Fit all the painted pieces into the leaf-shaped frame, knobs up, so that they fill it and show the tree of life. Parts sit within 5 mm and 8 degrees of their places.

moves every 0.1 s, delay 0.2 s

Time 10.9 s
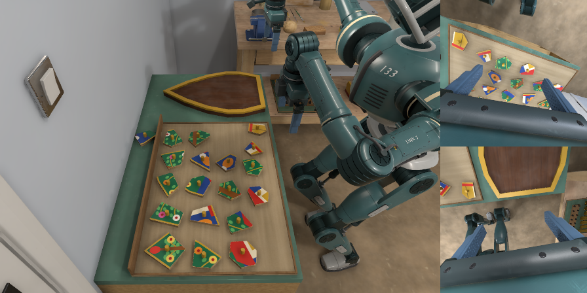C545 R548632520500600500487500599110e605580569 L548637414501600500512500401110e575614352

hold
B501499497
B502498489
B504495478
B506493467
B508490457
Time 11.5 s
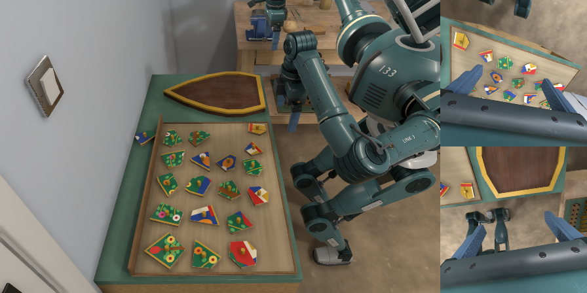C545 R550632523500600500490500600110e608580571 L546637417501600500509500400110e571614355

B509488448
B510486440
B512485431
B513484425
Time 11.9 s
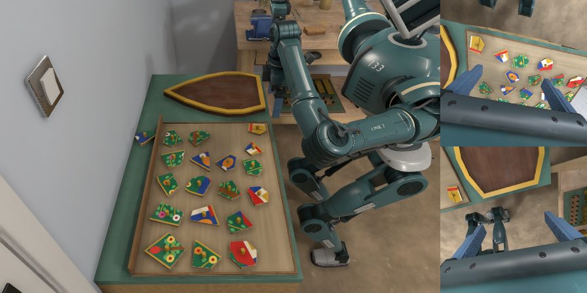C545 R557632541500600500505500600110e621580579 L538637436501600500495500400110e553614371

B514482422
B514481419
B514481418
B514481417
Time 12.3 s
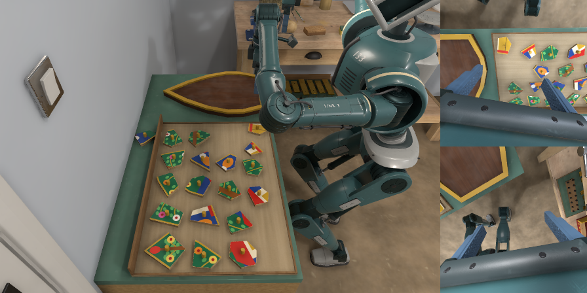C545 R573632565500600500527500596110e644580588 L532637468501600500473500404110e532614400

B513482419
B513483424
B512484428
B511485434
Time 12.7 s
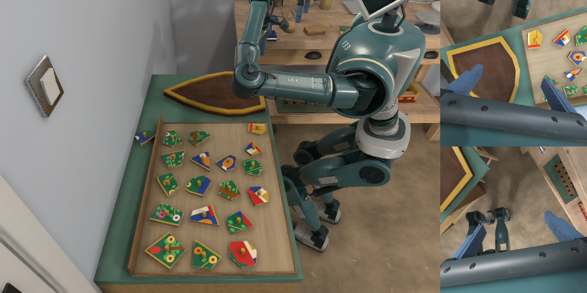C545 R596632586500600500549500587110e671580592 L533637501501600499451500413110e517614436

B510487442
B509489451
B508491460
B505494471
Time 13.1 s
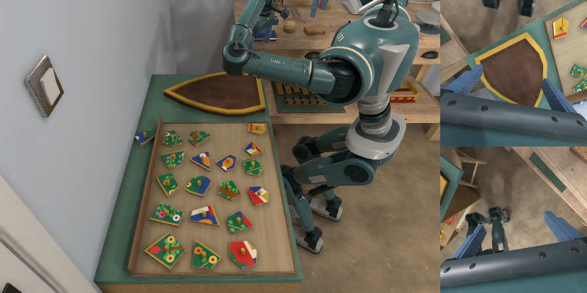C545 R615632598500600500563500577110e690580591 L538637525500600499436500423110e511614464

B503496482
B501498492
hold
hold
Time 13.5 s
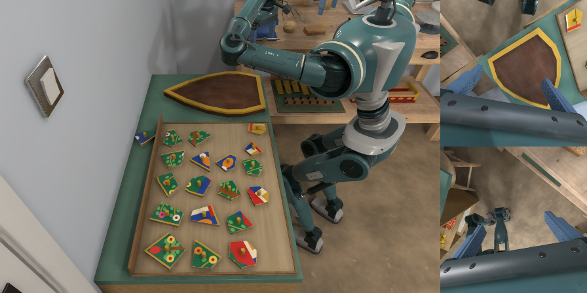C545 R623632602500600500568500573110e697580589 L541637534500600499432500427110e510614474

hold
hold
hold
L497502493500500500460e497496489
L493504483500499500460e494491476
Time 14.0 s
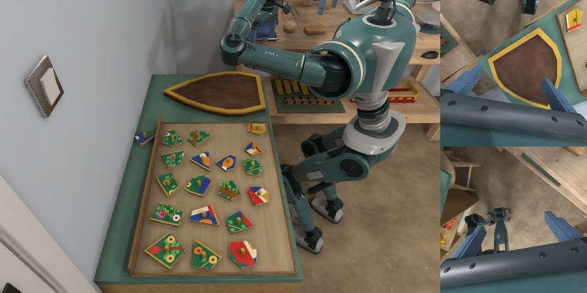C545 R622632601500600500568500573110e696580589 L541637533500600499432500427110e510614473

L487507468500498500460e491495460
L481510455501496500460e491503447
L477513446501492501460e493510436
L476513441501488501460e499512431
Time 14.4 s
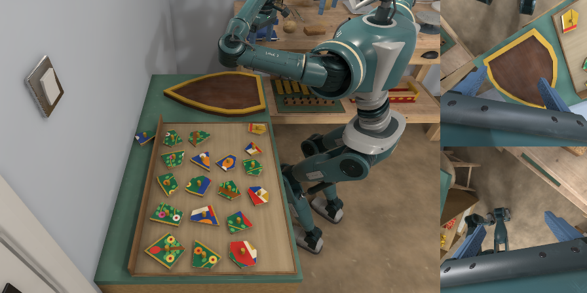C545 R622632602500600500568500573110e696580589 L537639524500600500433500426086e507613458

L475514439501485502460e506512426
L475514439501483502465e514511424
L475514441501482502500e523506427
L475515441500482503500
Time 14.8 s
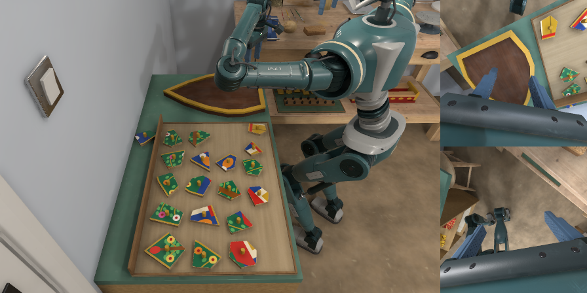C545 R622632602500600500568500573110e696580590 L527645499497600502448500415050e510617427

L474514440500482503500
L475514439501482503500
L475514439500482503500
L475514440500483503500
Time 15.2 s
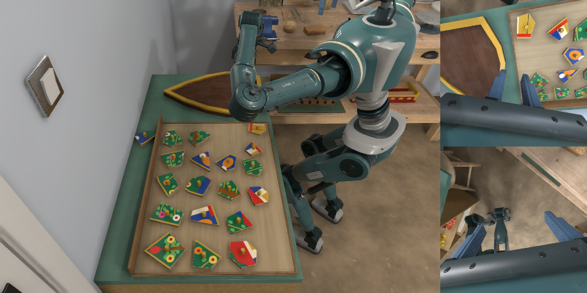C545 R622632601500600500568500573110e696580589 L517651474493600502472500404028e525619399

L475514441500483503500
L474514440500482503500e549499468
L475514439499482503500e543500477
L475514439499482503500e539498482
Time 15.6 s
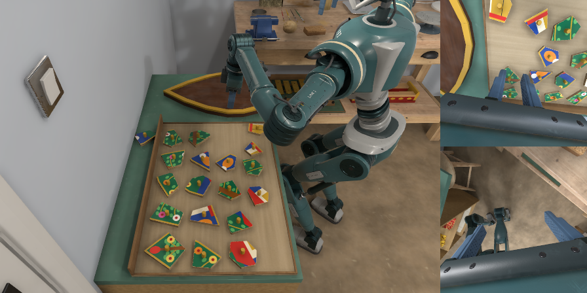C545 R622632601500600500568500573110e696580589 L507657449489599501497500400028e547618381

L475514440499482503500e531497488
L474514440499482504500e526498491
L474514440499482504500e520498494
L475514441499482503500e513500496
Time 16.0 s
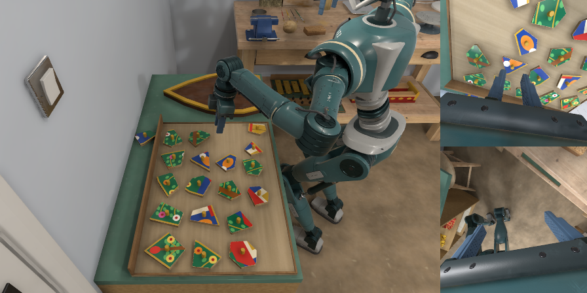C545 R622632602500600500568500573110e696580589 L495664420485599496526500403028e561617375

L475514440498482503500e507501498
L474514439498482503500e500500500
L475514440498482503500e496501501
L474514440498482503500e489501503
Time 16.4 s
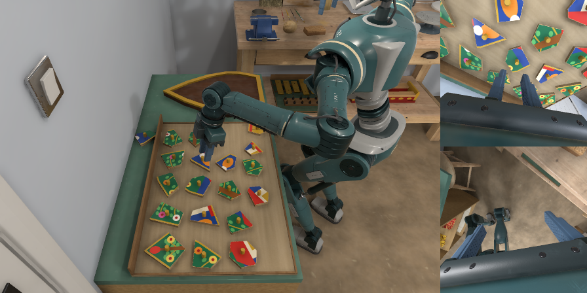C545 R622632601500600500568500573110e696580589 L486669398483598491547500412028e565618374

L474514441498483503500e486503504
L474514441498483503500e480504506
L474514441497484502500e475505509
L474514442497487502500
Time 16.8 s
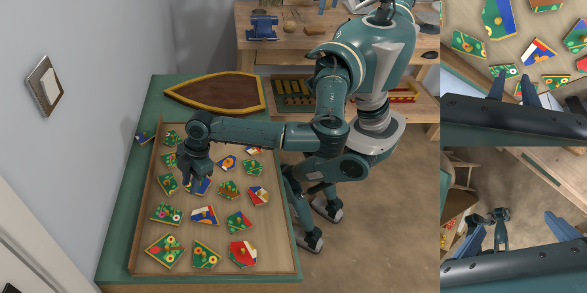C545 R622632602500600500568500573110e696580589 L476675373482597484568500427028e559619376

L475512448498491502500
L479510455499494501500
L482508464499497501500
L486506475499499501500
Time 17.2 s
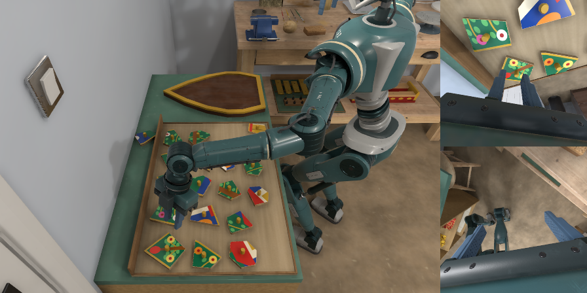C545 R622632601500600500568500573110e696580589 L467681349484596479580500439028e545621382

L491502487
hold
hold
hold
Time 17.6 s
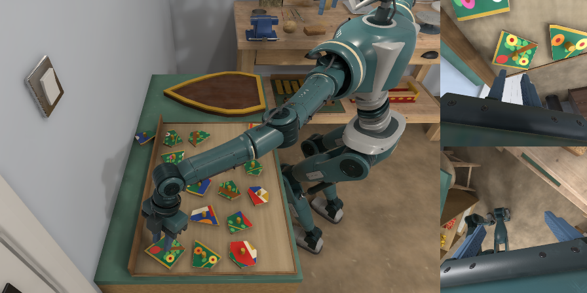C545 R622632602500600500568500573110e696580589 L463683339484596478581500441028e537622388

hold
L501503504
L503508507
L503518507
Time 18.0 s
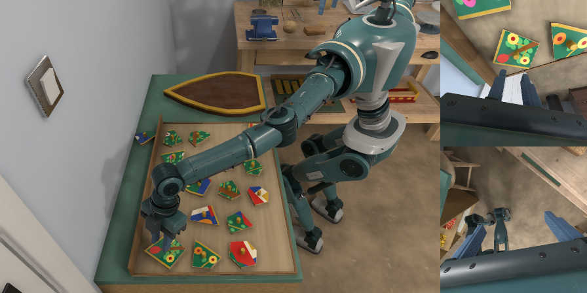C545 R622632602500600500568500573110e696580589 L463683339484596478581500441028e537622387

L503526506
L501526504
L500520501500500500471
L499510500
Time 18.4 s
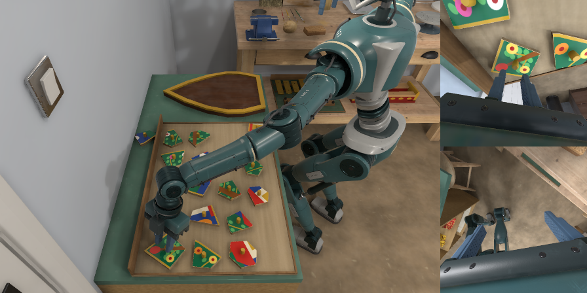C545 R622632601500600500568500573110e696580589 L464691342484596478581500441028e539623387

L500504500
hold
hold
hold
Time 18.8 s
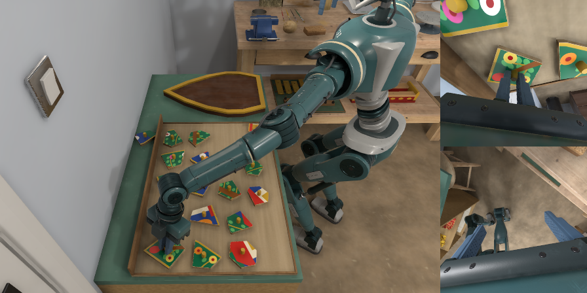C545 R622632602500600500568500573110e696580589 L464695342484596477581500441011e537623387

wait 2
L501493501
L501484504
L500472515e515497489
L499465530
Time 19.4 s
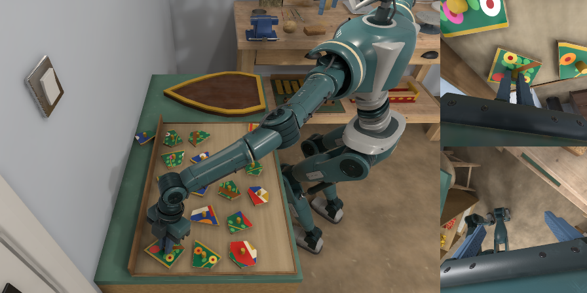C545 R622632601500600500568500573110e696580589 L464692343484596478581500441011e539622386

L498472546
L499485558
L498495566
L499499568501501500500
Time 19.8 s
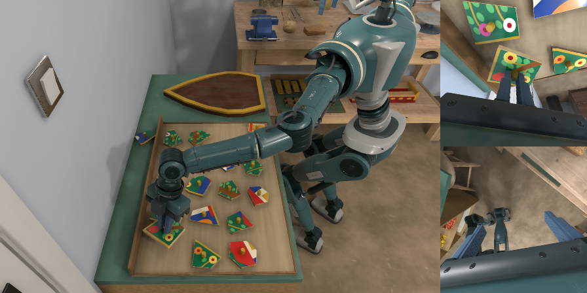C545 R622632601500600500568500573110e696580589 L463681360483596477581500441011e546620382

L499501569e494502503
L499501568e488504507
L499501568501501499500
L499501567
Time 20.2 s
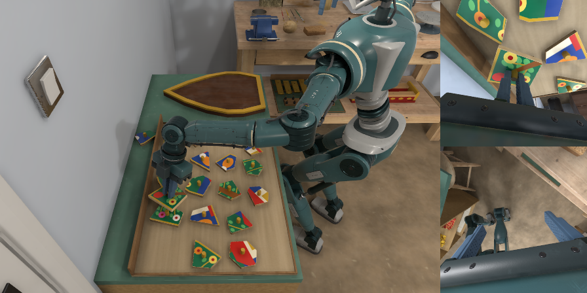C545 R622632601500600500568500573110e696580589 L463680388483596477580500440011e544620383

L499501568
L499500566501501500500
L499500567
L499500566500501500500
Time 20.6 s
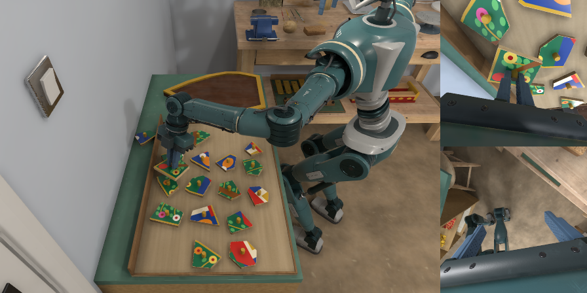C545 R622632601500600500568500573110e696580589 L462681416483596478579500439011e535620389

L499500567
L498500566500501500500
L498499567501501500500
L498500566501501500500e472501542
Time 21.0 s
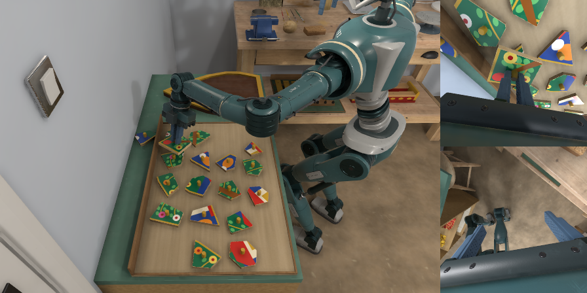C545 R622632601500600500568500573110e696580589 L462681441483596478579500439011e522623402

L499499567
L499499567500501500500
L499500567500501500500
L498500566
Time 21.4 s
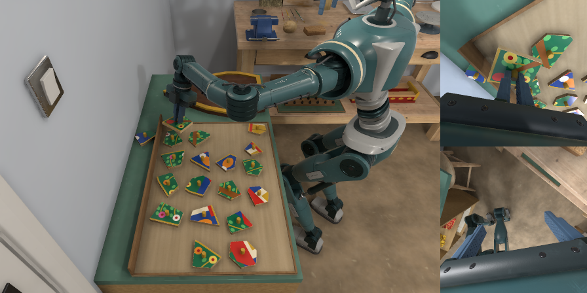C545 R622632601500600500568500573110e696580589 L461681472483596478578500438011e511623422

L499499565500501501500
L499499567
L498499566501501501500
L498500565
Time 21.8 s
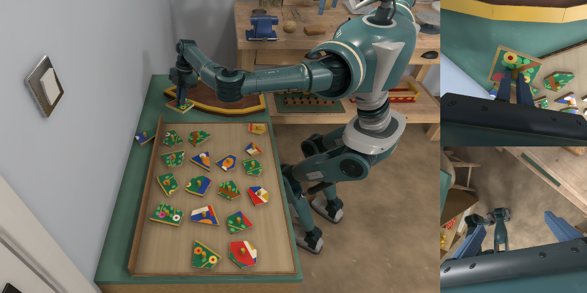C545 R622632601500600500568500573110e696580589 L460681496483596478577499437011e506625447

L499505560
L499510552500501501500
L498516533
L498517514
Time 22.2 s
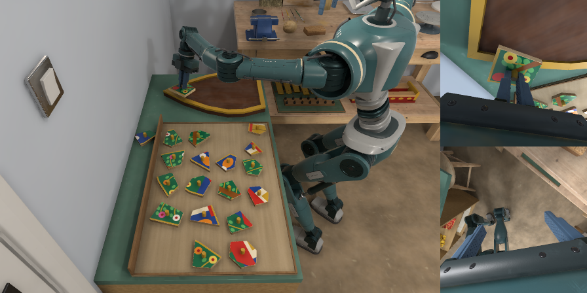C545 R622632602500600500568500573110e696580589 L460682523483596479577500437011e511626475

L498511502
hold
L500500500
hold
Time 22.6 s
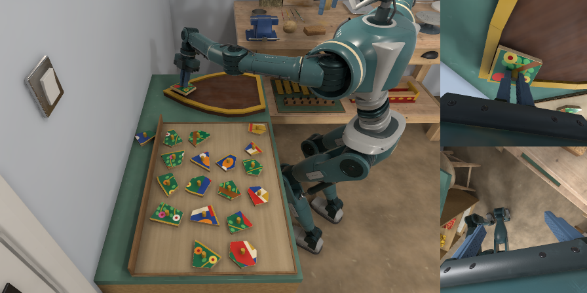C545 R622632601500600500568500573110e696580589 L459687529482596479577500436011e513628480

L500501500
L501502501500501499500
L502503502
L502504501500501500500
L501505500
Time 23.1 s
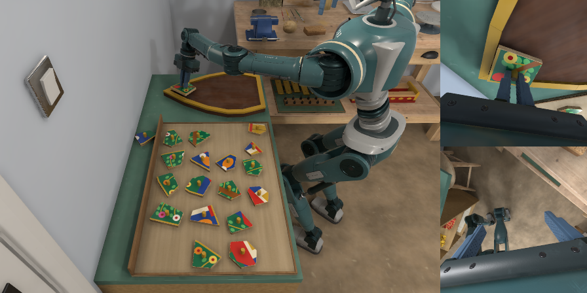C545 R622632602500600500568500573110e696580589 L460688530483596479576500435011e513628481

L500506500
L499507500
L499506500
L499505500
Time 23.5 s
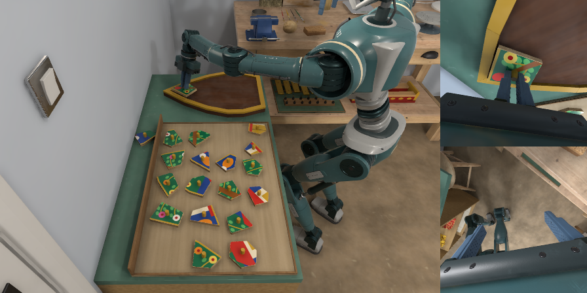C545 R622632601500600500568500573110e696580589 L460690530482596479576500435011e513629481

L500503500
L500502500
hold
hold
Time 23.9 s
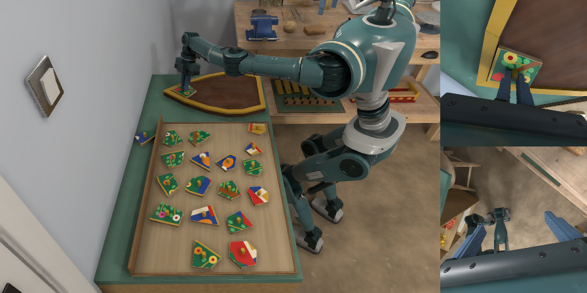C545 R622632601500600500568500573110e696580589 L460692530482596479576500435011e514630481

hold
L500501500500500500517
hold
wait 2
L500499500
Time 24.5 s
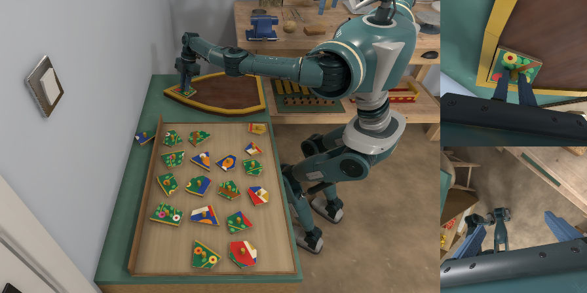C545 R622632601500600500568500573110e696580589 L460692530482596479576500435027e514630481

L500492499
L499484495
L499477481500499500500
L500476466501497499500
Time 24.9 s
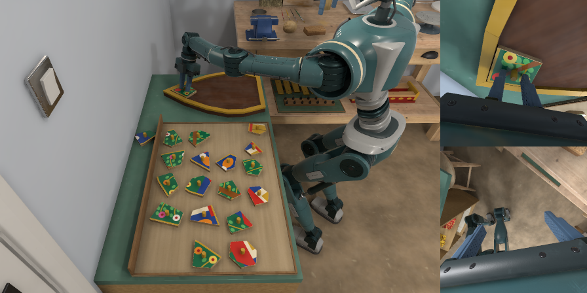C545 R622632602500600500568500573110e696580589 L460690529482596479576500435028e513629480

L500484450502492498500
L500494440503487497500
L500500435504483496500
L500501435505482496500
